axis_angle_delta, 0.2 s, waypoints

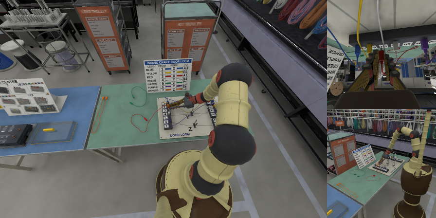R 552 -9 95, 23 81 -53, -96 28 0, 12. Base. Head -13 57. Camera 46 174 896, 52 -12 -84, -22 -98 0

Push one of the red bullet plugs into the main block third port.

position: -0.2 0.0 -0.3; rotation: 0.78 -0.10 0.61 0.1; gripper: 0.0
base: 0.0 -0.1 0.0
head: -0.3 0.0
